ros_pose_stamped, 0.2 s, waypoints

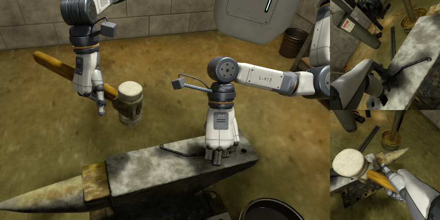R 497 -222 103, -38 37 -85, 90 -8 -43, 0, tips 64 97 78, 21 32 76, 5 29 63, -11 29 57, -27 33 62. L 458 61 19, -13 7 -99, -91 -41 8, 21, tips 15 -29 124, 24 -65 125, 6 -65 125, -10 -41 66, -21 -39 59. Camera 850 93 539, -64 -29 -71, -47 88 6
right_pose: {position: {x: 0.4969, y: -0.2215, z: 0.1030}, orientation: {x: -0.733, y: -0.621, z: 0.023, w: 0.275}}
right_gripper: {position: 0.0000}
right_thumb: {thumb_x: 0.0642, thumb_y: 0.0966, thumb_z: 0.0781}
right_index: {index_x: 0.0212, index_y: 0.0319, index_z: 0.0760}
right_middle: {middle_x: 0.0051, middle_y: 0.0294, middle_z: 0.0630}
right_ring: {ring_x: -0.0109, ring_y: 0.0292, ring_z: 0.0567}
right_little: {little_x: -0.0270, little_y: 0.0331, little_z: 0.0619}
left_pose: {position: {x: 0.4575, y: 0.0609, z: 0.0192}, orientation: {x: 0.835, y: -0.545, z: -0.073, w: 0.003}}
left_gripper: {position: 0.0208}
left_thumb: {thumb_x: 0.0153, thumb_y: -0.0289, thumb_z: 0.1244}
left_index: {index_x: 0.0238, index_y: -0.0645, index_z: 0.1252}
left_middle: {middle_x: 0.0064, middle_y: -0.0650, middle_z: 0.1249}
left_ring: {ring_x: -0.0102, ring_y: -0.0407, ring_z: 0.0662}
left_little: {little_x: -0.0211, little_y: -0.0386, little_z: 0.0592}

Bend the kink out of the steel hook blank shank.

right_pose: {position: {x: 0.4975, y: -0.2214, z: 0.1083}, orientation: {x: -0.730, y: -0.624, z: 0.008, w: 0.280}}
right_thumb: {thumb_x: 0.0645, thumb_y: 0.0959, thumb_z: 0.0793}
right_index: {index_x: 0.0216, index_y: 0.0307, index_z: 0.0662}
right_middle: {middle_x: 0.0056, middle_y: 0.0335, middle_z: 0.0572}
right_ring: {ring_x: -0.0116, ring_y: 0.0324, ring_z: 0.0515}
right_little: {little_x: -0.0271, little_y: 0.0337, little_z: 0.0587}
left_pose: {position: {x: 0.4616, y: 0.0551, z: 0.0201}, orientation: {x: 0.843, y: -0.534, z: -0.064, w: 0.007}}
left_gripper: {position: 0.0211}
left_thumb: {thumb_x: 0.0155, thumb_y: -0.0291, thumb_z: 0.1235}
left_index: {index_x: 0.0239, index_y: -0.0645, index_z: 0.1252}
left_middle: {middle_x: 0.0064, middle_y: -0.0650, middle_z: 0.1248}
left_ring: {ring_x: -0.0103, ring_y: -0.0407, ring_z: 0.0665}
left_little: {little_x: -0.0207, little_y: -0.0387, little_z: 0.0592}
